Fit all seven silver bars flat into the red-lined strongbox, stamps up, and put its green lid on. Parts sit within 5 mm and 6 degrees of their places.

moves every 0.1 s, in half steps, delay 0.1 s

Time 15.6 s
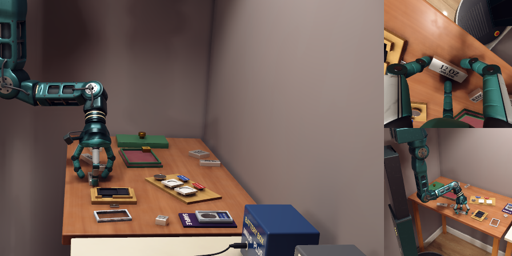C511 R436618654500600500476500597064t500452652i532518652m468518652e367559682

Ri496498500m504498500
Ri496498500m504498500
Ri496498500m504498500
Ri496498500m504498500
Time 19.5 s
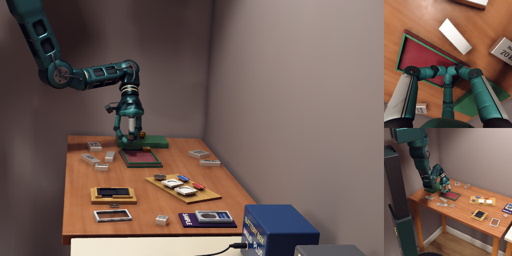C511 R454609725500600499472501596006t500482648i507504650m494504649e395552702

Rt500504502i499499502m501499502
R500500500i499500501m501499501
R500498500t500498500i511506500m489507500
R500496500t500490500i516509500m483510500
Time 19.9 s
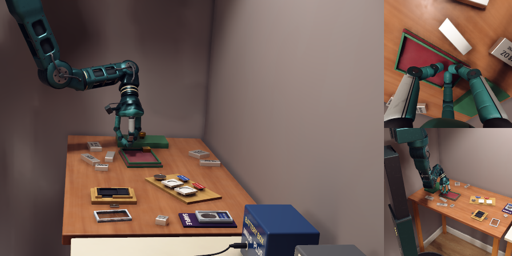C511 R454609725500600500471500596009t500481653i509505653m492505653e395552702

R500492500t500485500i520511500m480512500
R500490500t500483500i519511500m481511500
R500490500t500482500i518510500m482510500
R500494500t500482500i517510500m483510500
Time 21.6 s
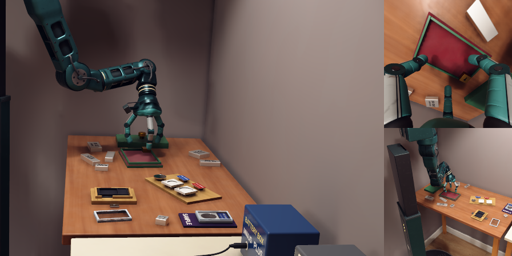C511 R472606720500600500471500596092t500446653i547527653m453527653e411552698

R500500500 B562500500
B557500500
B547500500
B535500500
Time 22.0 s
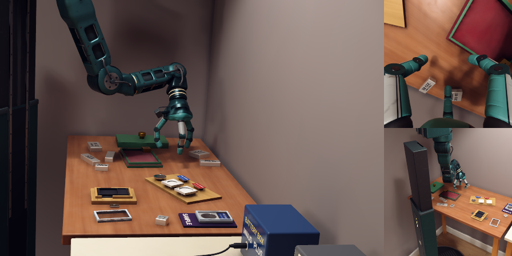C511 R497607713500600500471500596092t500446653i547527653m453527653e436552691

B521500500
hold
hold
hold
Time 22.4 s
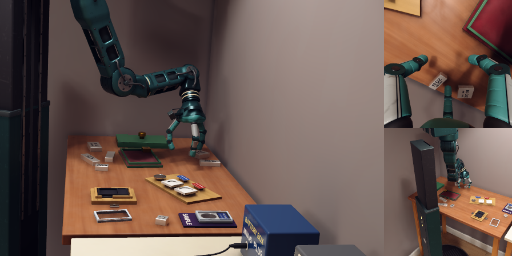C511 R505607711500600500471500596092t500446653i547527653m453527653e446552689

hold
hold
hold
hold
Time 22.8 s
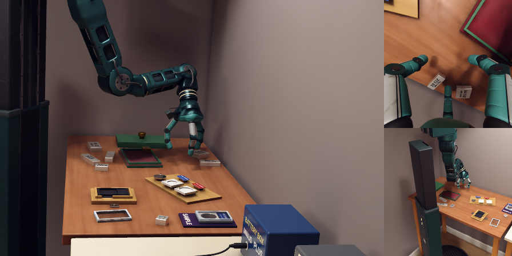C511 R504607711500600500471500596092t500446653i547527653m453527653e445552689

hold
hold
R498496500t500504500i496498500m503498500
R500494500t500510500i492495500m508495500
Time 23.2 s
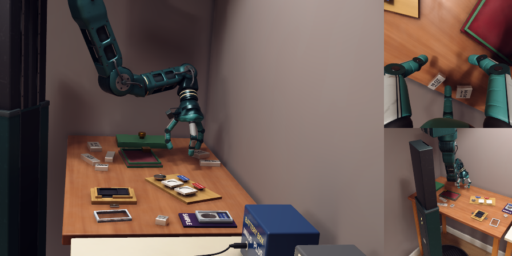C511 R504607711500600500471500596092t500446653i547527653m453527653e446552689

R496490499500494500500t500512500i490494500m510494500
R485488500500484500500t500512500i490494500m510494500
R463490501500464500500t500512500i489494500m511494500
R441494503500446500500t500505499i494497499m506497499
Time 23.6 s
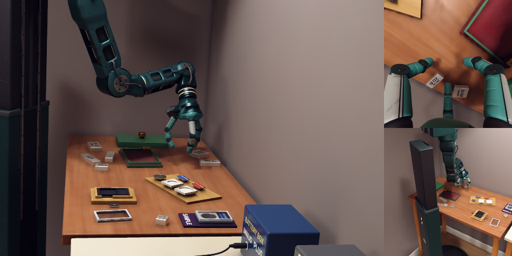C511 R502604711500600500463500593067t500459653i537521653m463521653e444552688

R416498501500430500500t500515496i481489494m519489494
R399500501500420500500t500502500i497498500m503498500
R389500502500414500500t500508498i491495497m510494497
R387500502500414500500t500495502i506503503m494503503
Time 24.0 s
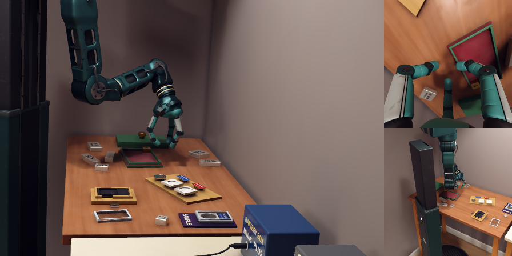C511 R484604711500600500422501562042t500469651i525514651m475514651e427558678

R385500503500416502500m496503501
R385502503500416502500
R387502504500414502500
R393506503500416502500
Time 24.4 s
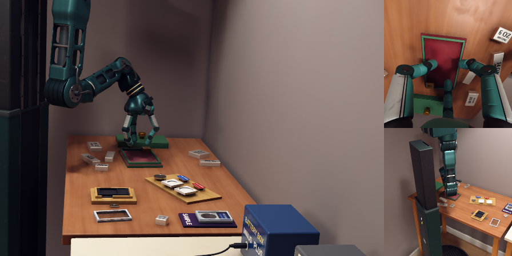C511 R460604712501600499400501505051t500466653i529517653m471517652e412558658

R408514503500424502500
R424522503500434502500
R449528503501452504500
R471530501501472504500
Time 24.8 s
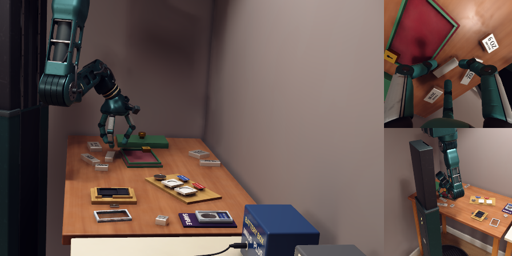C511 R442607712501600499411501454051t500466653i529517653m471517652e412554641

R488522501
R496512501
R500506500502500500500
hold
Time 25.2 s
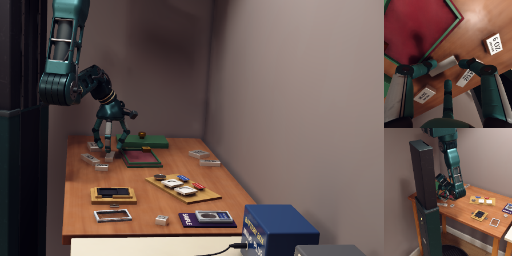C511 R439611712500600500415500448051t500466653i529517653m471517652e413553638

R500500500500500500500
hold
hold
hold
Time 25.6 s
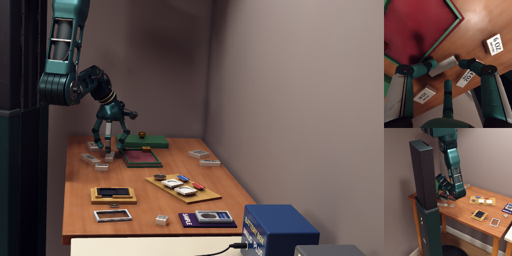C511 R439611712500600500415500447052t500466653i529517653m471517652e413553638

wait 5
R500498500
R500496500
R500490500
R500484500
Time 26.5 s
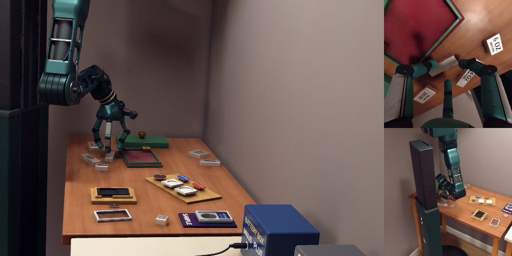C511 R439610712500600500415500448052t500466653i529517653m471517652e413553638

R500482500
R500482500
R500486500
R500492500
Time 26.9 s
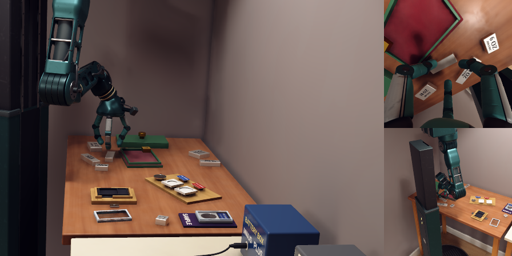C511 R439607712500600500415500448052t500466653i529517653m471517652e413553638

R500496500
hold
hold
hold
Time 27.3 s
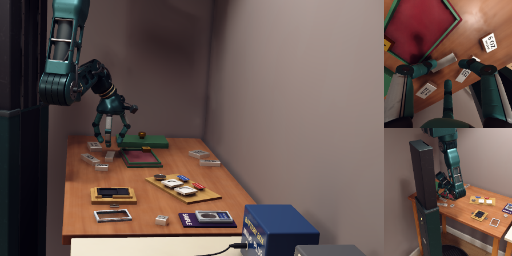C511 R439606712500600500415500448052t500466653i529517653m471517652e413553638

B497500500
B489500500
B476500500
B463500500
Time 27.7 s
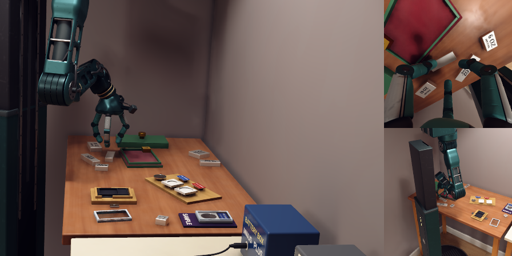C511 R438606713500600500415500448052t500466653i529517653m471517652e411553639

B452500501
B444500501
B438500501
B433500500
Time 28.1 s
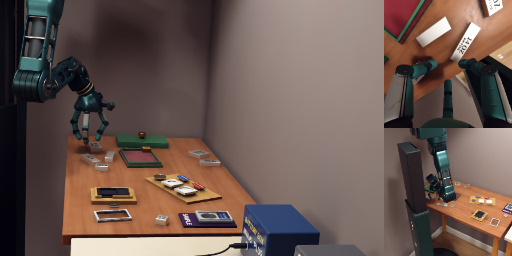C511 R417606718500600500415500447052t500466653i529517653m471517652e393553643

B432500501
B434500501
B438500501
B445500500
